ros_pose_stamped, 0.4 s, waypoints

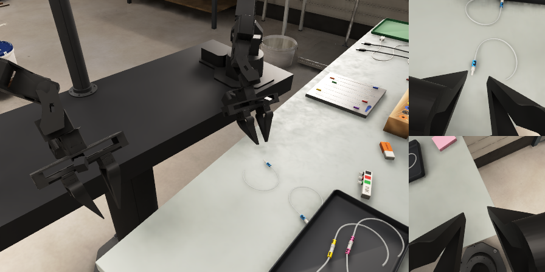R 372 -202 152, 59 2 -81, -1 -100 -3, 28. L 352 216 58, 60 -18 -78, -24 -97 4, 25. Camera 729 -308 572, -58 52 -63, 66 75 0
right_pose: {position: {x: 0.3716, y: -0.2017, z: 0.1517}, orientation: {x: -0.950, y: 0.008, z: -0.311, w: 0.012}}
right_gripper: {position: 0.0276}
left_pose: {position: {x: 0.3521, y: 0.2161, z: 0.0581}, orientation: {x: 0.937, y: -0.109, z: 0.326, w: 0.058}}
left_gripper: {position: 0.0246}

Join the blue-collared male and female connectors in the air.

right_pose: {position: {x: 0.3716, y: -0.2017, z: 0.1517}, orientation: {x: -0.950, y: 0.008, z: -0.312, w: 0.011}}
right_gripper: {position: 0.0273}
left_pose: {position: {x: 0.3872, y: 0.2076, z: 0.0135}, orientation: {x: 0.948, y: -0.102, z: 0.300, w: 0.038}}
